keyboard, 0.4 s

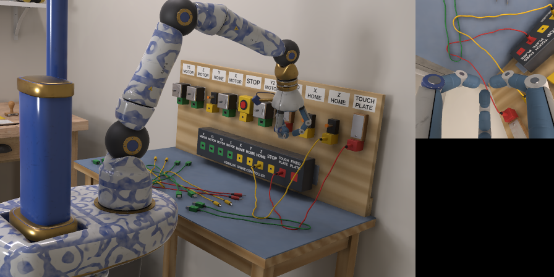R 264 327 1526, 16 97 20, 61 -26 75, 17, tips 0 -17 133, 14 8 133, -14 8 133. Base. Camera 582, 2 23 97, 100 -7 0

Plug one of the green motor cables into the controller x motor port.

B 0 23 0.0
